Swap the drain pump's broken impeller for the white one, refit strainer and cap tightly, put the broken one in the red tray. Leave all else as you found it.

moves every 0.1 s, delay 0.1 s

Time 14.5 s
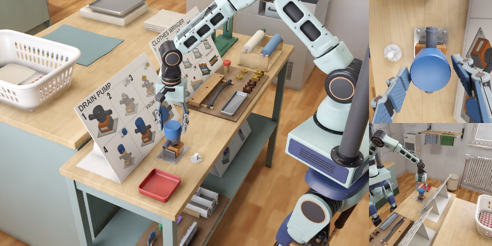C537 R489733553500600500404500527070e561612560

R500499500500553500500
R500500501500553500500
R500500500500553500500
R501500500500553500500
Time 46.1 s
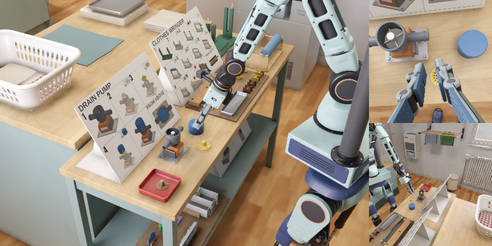C537 R514735561459590514531499595018e576592537

R508528503503502509500
R502519501502501505500
R500509501
hold
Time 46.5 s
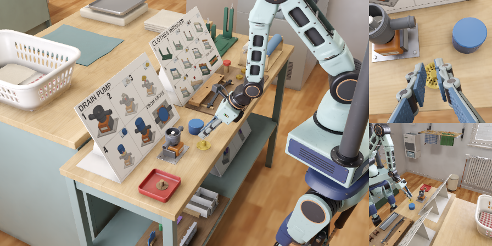C537 R518747562447582519534500594018e562602538

hold
R500508499500500500512
R499516499
R499518500
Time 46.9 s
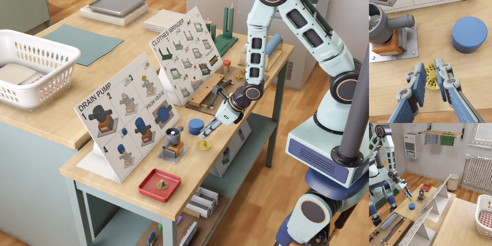C537 R518749562446582520534500594019e560604538

R500515500
R501509500
hold
R500500500
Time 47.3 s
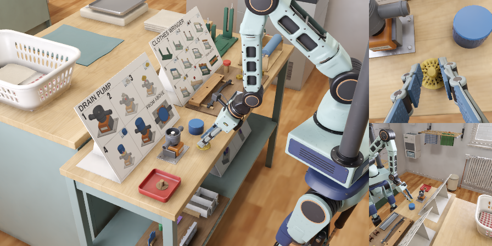C537 R518755562446582520534500594030e554610539

hold
R500500500500500499470
hold
hold
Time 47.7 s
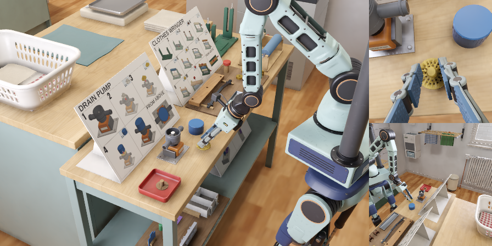C537 R518755562447583520534500594027e554610539

hold
hold
hold
R500498500
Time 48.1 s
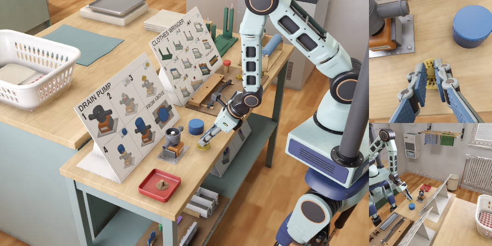C537 R518755562447583520534500594014e554610539

R500489500
R499478500
R497465498499498500500
R492455497499497500500
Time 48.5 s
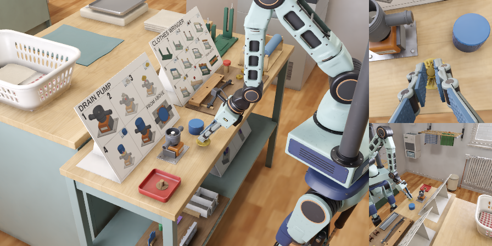C537 R518749562447583519534500594014e559605538

R486452496500496500500
R478454493500495500500
R469460490500495500500
R462469488500495500500
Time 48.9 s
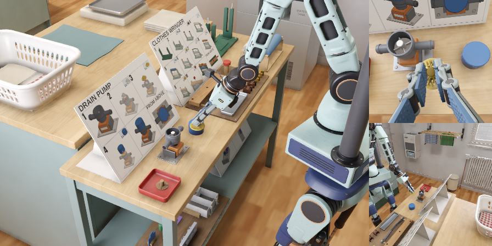C537 R510728559446583516528500596014e578591535

R457482486500495501500
R457494486500496501500
R469507490
R483514494500499501500
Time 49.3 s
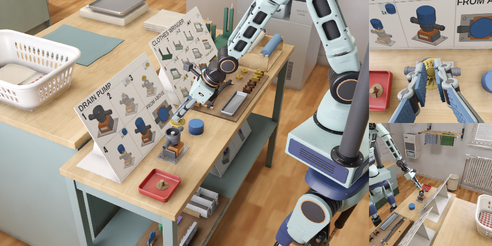C537 R492722553445583512521500598014e579590533

R494511498
hold
hold
hold
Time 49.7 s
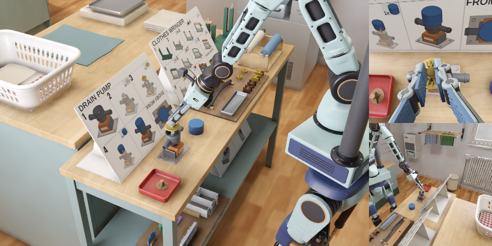C537 R490726552444582512521500598014e573593532

R501506501
R501512501
R500513501
R500510500
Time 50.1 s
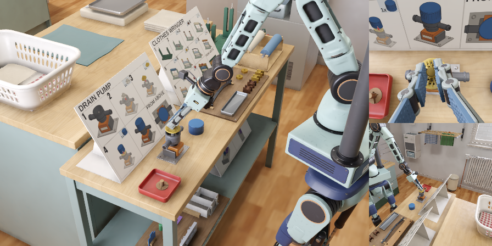C537 R490729553444582512521500598014e572594533

R500507500
R500506500
hold
hold
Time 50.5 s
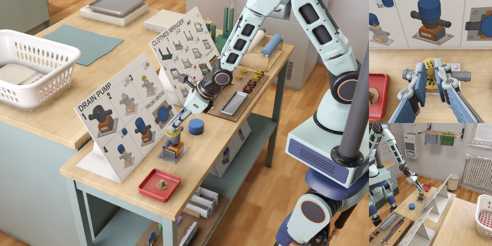C537 R490732553444582512521500598014e568596533

R501501500500500499540
R501501500500500499540
R500501500500500500540
R500500500500500500540
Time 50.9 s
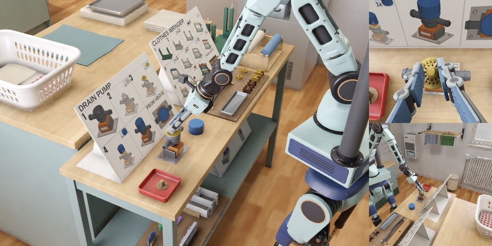C537 R490732553445582512521500598029e568597533

R500500500500500500540
hold
hold
hold
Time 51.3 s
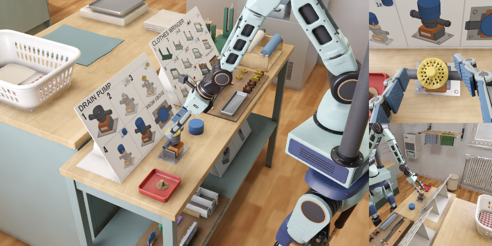C537 R490732553445582512521500598076e568597533

R500498500
R501489500
R503481503499500498500
R510483515497502494500
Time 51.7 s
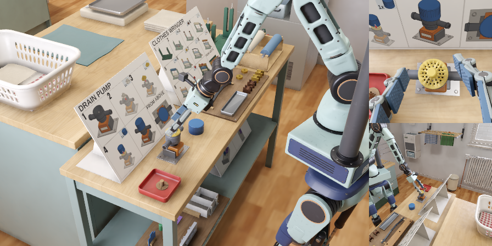C537 R490729553445583512521500598076e570595533

R518489529495505490500
R521496534494506487500
R521502534493507485500
R519507530493507485500
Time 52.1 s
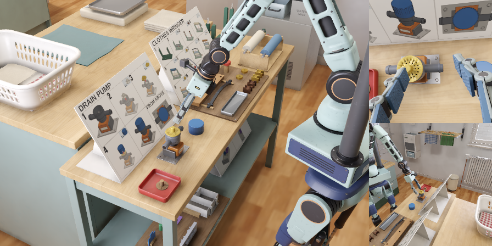C537 R498725565460591509528503596076e579592544

R517510528494508485500
R517514528495508485500
R517518528495508485500
R515524526496507486500
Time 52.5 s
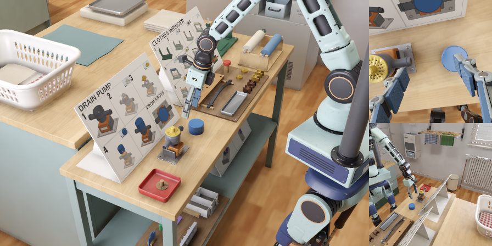C537 R506730577482598504540504591076e577597556

R514529523497507487500
R509529514498505490500
R504524506499502495500
R501514502500501498500
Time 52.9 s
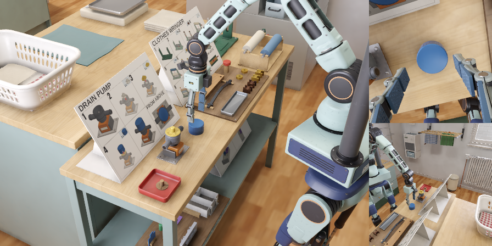C537 R511742585499600500548501588076e568607563

hold
hold
hold
R499508500
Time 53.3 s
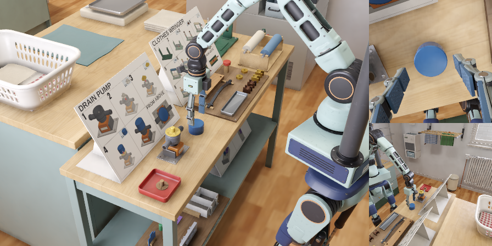C537 R511744586500600500549500587076e566609564

R499515501
R499517501
R500516500
R501515499
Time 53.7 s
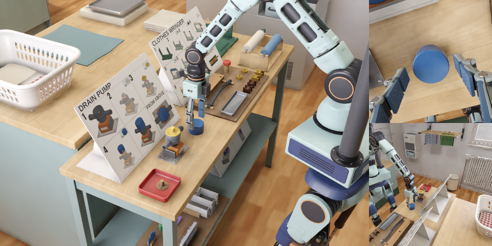C537 R510750586501600500549500587076e564612566

R500514500
R500508500
hold
hold
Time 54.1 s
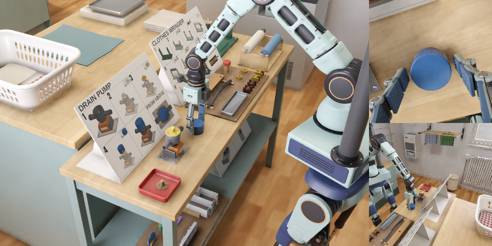C537 R510755586500600500549500587076e561616567

hold
R500500500500500500460
R500500500500500500460
R500500500500500500460
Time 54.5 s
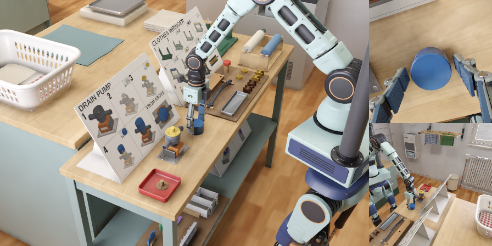C537 R511755586500600500549500587072e561616567

R500500500500500500460
R500500500500500500490
R500500500500500500490
R500499500500499500490
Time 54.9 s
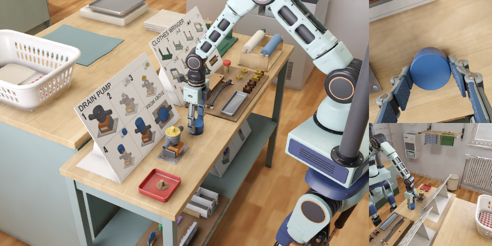C537 R511755586500600500549500587058e561616567

R500490500500494500500
R500480499500486500500
R499473498500472500500
R498471496500459500500
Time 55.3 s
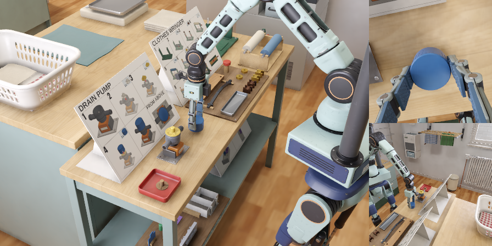C537 R511749585500600500534500594058e564613566

R496472495500454500500
R495474494499452500500
R494477492499452500500
R493479491500452500500
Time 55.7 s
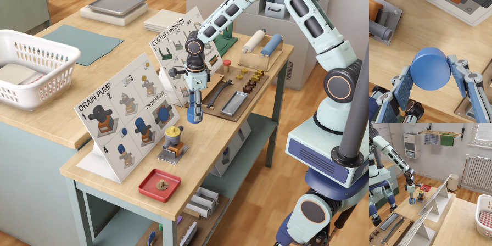C537 R509737583500600500467500594058e571608569

R493481490500452500500
R493483489500452500500
R492484488500451500500
R491486487500452500500
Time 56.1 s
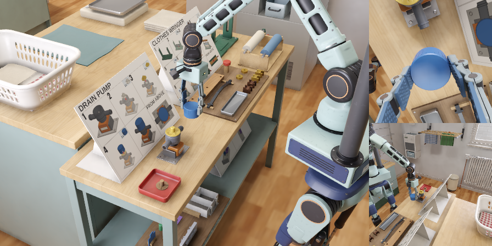C537 R506729578500600500413499549058e576606571

R491487486500451499500
R491489485499452499500
R490490485499453500500e501509511
R489491484500452500500e500510511
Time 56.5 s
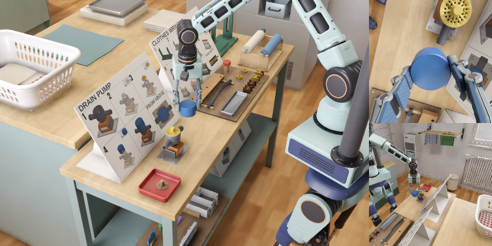C537 R502723572500600500402500478058e577608574

R488492483500452500500e497510508
R487493481499452500500
R487495479499452500500
R486497478500452500500
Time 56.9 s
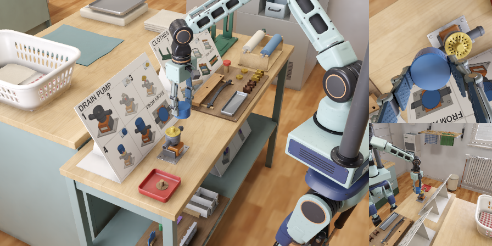C537 R497720564500600500442500418058e576612578

R485501476500453501500
R484506476500455501500
R488512483500468500500
R494516491500481500500
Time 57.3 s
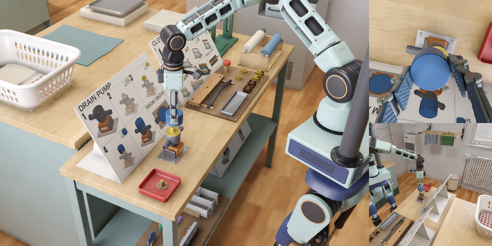C537 R490721554500600500506500400058e570619579

R498511496499491501500
R500504499
R500500500500500500500
R500500500
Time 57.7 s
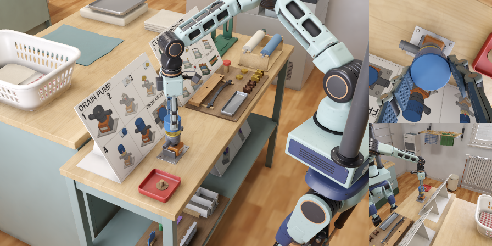C537 R490725553500600500518500402058e567622580

R500501500
R500507501
R500513501
R500513500
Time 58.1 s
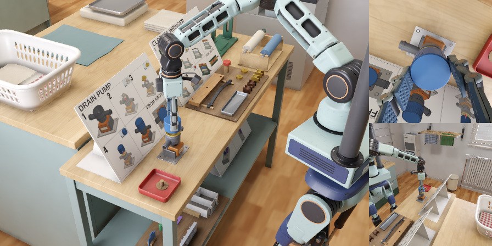C537 R490727553500600500518500402058e566623580

R500509500
R500508500
R500508500
hold
